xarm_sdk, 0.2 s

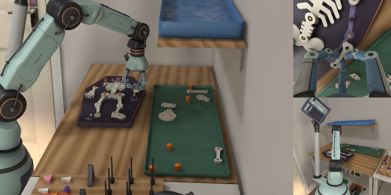R 429 334 44, 0 -1 -100, 100 9 0, 12, tips 0 -15 132, 11 7 132, -12 7 132. Base. Camera 559 -1441 745, -5 92 -38, 100 5 1
arm.set_servo_cartesian([429.2, 334.1, 44.2, -179.8, 0.4, 95.2])
arm.set_gripper_position(74)
arm.move_thumb(0.0, -15.4, 132.3)
arm.move_index(11.5, 7.0, 132.0)
arm.move_middle(-11.7, 7.0, 132.3)
base.move(0.0, 0.0, 0.0)

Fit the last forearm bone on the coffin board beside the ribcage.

arm.set_servo_cartesian([421.0, 353.8, 38.2, -179.3, -0.1, 91.7])
arm.set_gripper_position(62)
arm.move_thumb(0.0, -13.9, 131.6)
arm.move_index(10.8, 5.7, 131.4)
arm.move_middle(-12.2, 6.1, 131.5)
base.move(-0.1, 0.1, 0.0)
